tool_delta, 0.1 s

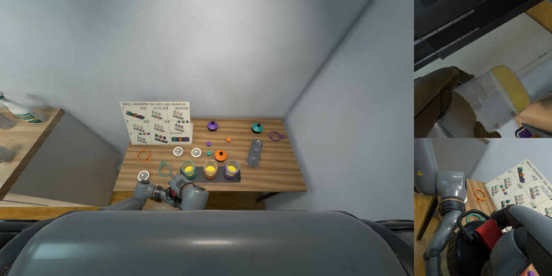R -121 663 130, 0 100 -1, -69 1 72, 92, tips 12 -12 121, 28 97 124, 6 97 125, -16 87 121. L -104 777 137, 87 22 44, -43 -8 90, 50, tips 19 -10 122, 27 -81 124, 6 -72 127, -15 -77 121. Base. Head 0 58. Camera 1655, 0 85 53, 100 0 0

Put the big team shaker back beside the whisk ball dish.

R500500500500500486485t508530503i497465498m500478498r500496500 L499499499499500500485t501456489i499520498m500528491r500507499 B500500500
